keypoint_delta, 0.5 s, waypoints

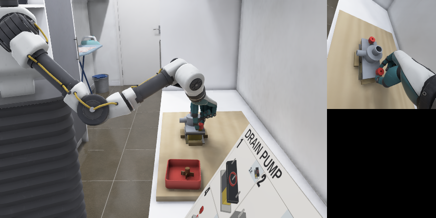R 122 408 979, 0 100 0, 54 0 84, 16, tips 15 25 124, 15 68 125, 6 44 74, -10 40 66, -22 39 59. Base. Camera 1390, -1 33 94, 100 3 0

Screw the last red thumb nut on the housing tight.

R502501498502499507495499495t500505500i500496500m500499500r500500499l500500500 B500500500
